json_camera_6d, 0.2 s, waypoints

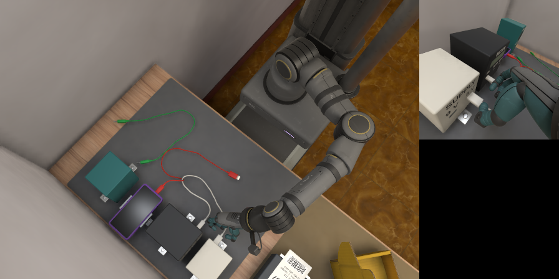R 31 267 1062, -21 66 72, -85 -49 20, 17, tips 14 19 90, 14 60 92, 5 37 62. Base. Camera 1158, 1 -30 -96
{"arm": {"position": [0.031, 0.267, 1.062], "rotation": [-0.485, 0.572, -0.661, -0.848, -0.492, 0.195], "gripper": 0.017, "thumb": [0.014, 0.019, 0.090], "index": [0.014, 0.060, 0.092], "middle": [0.005, 0.037, 0.062]}, "base": [0.000, 0.000, 0.000]}

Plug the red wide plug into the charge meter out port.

{"arm": {"position": [0.025, 0.257, 1.065], "rotation": [-0.268, 0.722, -0.638, -0.960, -0.255, 0.114], "gripper": 0.017, "thumb": [0.014, 0.019, 0.090], "index": [0.014, 0.060, 0.092], "middle": [0.006, 0.037, 0.062]}, "base": [0.000, 0.000, 0.000]}
